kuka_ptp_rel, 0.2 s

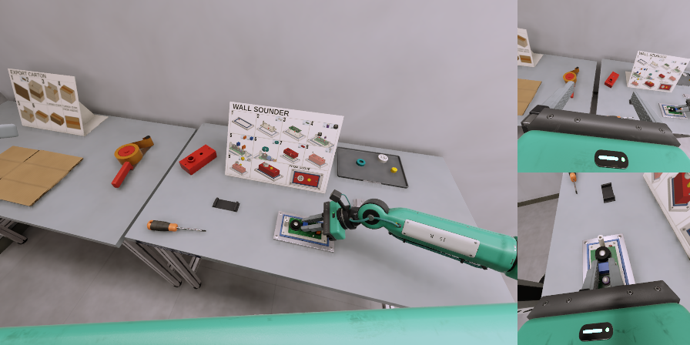R joints 33 63 -68 117 -91 31 -45, 451 -172 51, 20 74 -64, 97 -26 0, 19. L joints 10 55 45 133 -98 95 7, 441 456 474, 83 -25 -50, -30 -95 -2, 110. Torso joints 746. Base. Head -2 49. Camera 131 -3 685, 66 -3 -75, -4 -100 0

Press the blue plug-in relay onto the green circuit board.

R: PTP_REL {A1 -0.14, A2 -0.09, A3 -0.07, A4 -0.19, A5 0.06, A6 -0.13, A7 -0.25}
R: GRIP(0.0)
L: PTP_REL {A1 0.04, A2 0.06, A3 -0.11, A4 -0.04, A5 -0.03, A6 -0.06, A7 0.03}
